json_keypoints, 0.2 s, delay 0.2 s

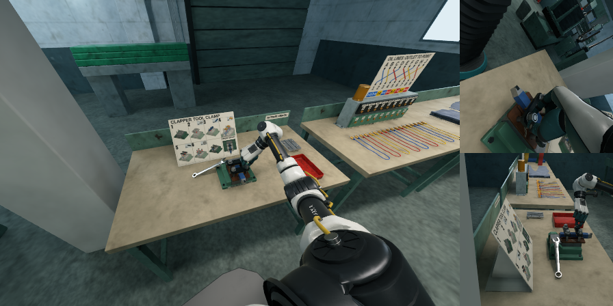R 505 -434 991, 26 -2 -97, 7 100 0, 5, tips 17 33 124, 17 61 125, 7 45 62, -10 42 56, -22 42 51. Base. Camera 62 -50 1568, 65 -41 -65, -53 -85 0
{"arm": {"points": [474.0, -430.9, 1107.0, 504.1, -446.3, 991.1, 505.8, -420.9, 991.0], "thumb": [16.9, 32.7, 124.0], "index": [16.5, 61.4, 125.5], "middle": [6.8, 44.8, 62.4], "ring": [-10.4, 41.9, 56.0], "little": [-22.0, 42.0, 50.8]}, "base": [0.0, 0.0, 0.000]}

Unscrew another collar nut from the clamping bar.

{"arm": {"points": [472.5, -441.0, 1106.3, 508.4, -443.3, 991.3, 502.4, -424.3, 990.8], "thumb": [16.4, 46.4, 119.7], "index": [17.5, 46.5, 120.7], "middle": [6.7, 44.3, 62.7], "ring": [-10.2, 41.7, 56.2], "little": [-21.4, 41.4, 50.8]}, "base": [0.0, -0.1, 0.000]}
